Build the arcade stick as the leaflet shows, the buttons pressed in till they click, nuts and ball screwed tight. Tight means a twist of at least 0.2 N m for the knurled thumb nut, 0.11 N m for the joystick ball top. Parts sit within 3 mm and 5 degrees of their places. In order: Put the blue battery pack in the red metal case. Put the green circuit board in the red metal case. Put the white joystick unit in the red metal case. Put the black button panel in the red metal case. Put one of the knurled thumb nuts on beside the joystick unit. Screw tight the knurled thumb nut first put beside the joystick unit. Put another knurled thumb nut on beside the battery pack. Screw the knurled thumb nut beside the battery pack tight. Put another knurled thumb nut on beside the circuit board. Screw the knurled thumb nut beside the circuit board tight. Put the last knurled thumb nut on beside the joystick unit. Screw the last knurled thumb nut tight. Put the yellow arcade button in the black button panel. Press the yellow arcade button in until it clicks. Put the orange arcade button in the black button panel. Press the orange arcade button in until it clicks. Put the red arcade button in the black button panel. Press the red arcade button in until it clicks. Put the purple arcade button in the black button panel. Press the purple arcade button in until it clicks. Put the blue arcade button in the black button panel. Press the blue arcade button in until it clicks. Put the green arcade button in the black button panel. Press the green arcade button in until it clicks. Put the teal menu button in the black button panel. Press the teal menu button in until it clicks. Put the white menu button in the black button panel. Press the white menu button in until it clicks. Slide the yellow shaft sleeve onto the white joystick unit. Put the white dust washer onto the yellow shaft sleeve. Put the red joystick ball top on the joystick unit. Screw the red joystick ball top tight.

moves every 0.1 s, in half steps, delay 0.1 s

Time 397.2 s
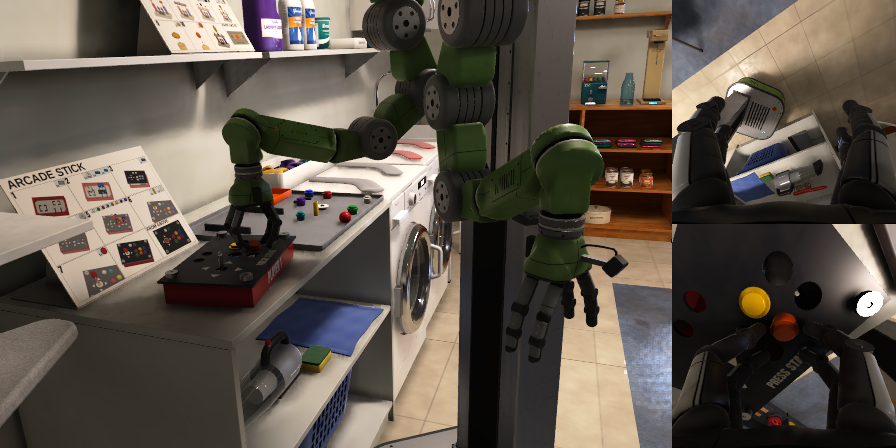C517 R449602549500600500588500547038t518474646i518527647m482526647r482474646e519551580 L574602433500600500421500438126t518574647i518426647m482426647r482574647e557568502

Rt500501500i500498500m500501500r500500501
Rm500501500r500499500
Rt500499500
R503498501
R503498503
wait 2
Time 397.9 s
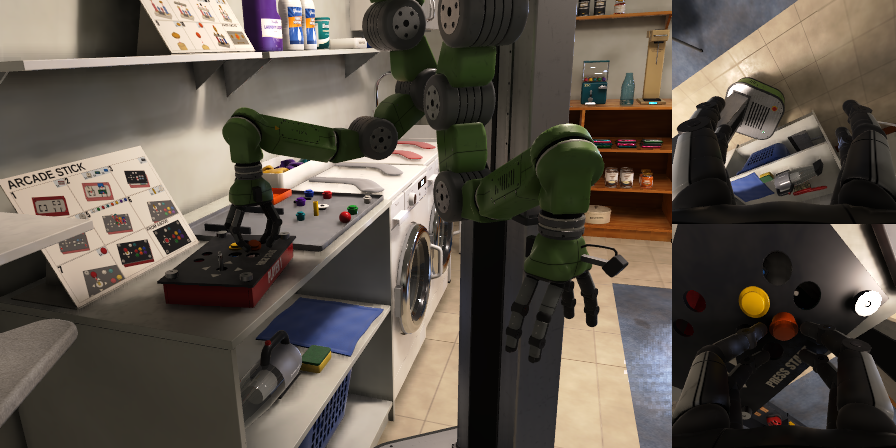C517 R449602550500600500588500547036t518474646i518526647m482526647r482474646e519551580 L574602433500600500421500438126t518574647i518426647m482426647r482574647e557568502

hold
Rt500504500i500495500m500495500r500505500
R503502501
Rt500504500i500495500m500495500
R502502499t500499500i500495500m500495500r500505500
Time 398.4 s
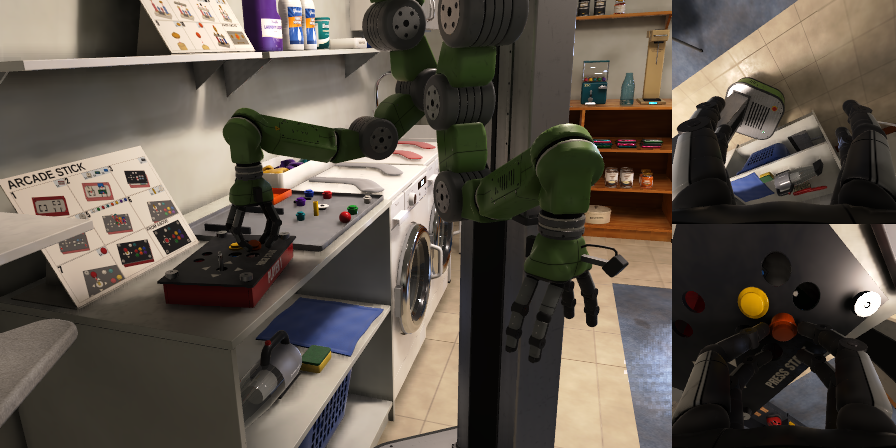C517 R450602550500600500588500547029t518477646i518522647m482521647r482478646e519551580 L574602433500600500421500438126t518574647i518426647m482426647r482574647e557568502

R500506500t500505499i500493498m500493498r500507498
R501510502t500506498i500491497m500493497r500507497
R503512501t500508498i500489496m500493497r500507497
R503514501t500508498i500489497m500494499r500506499
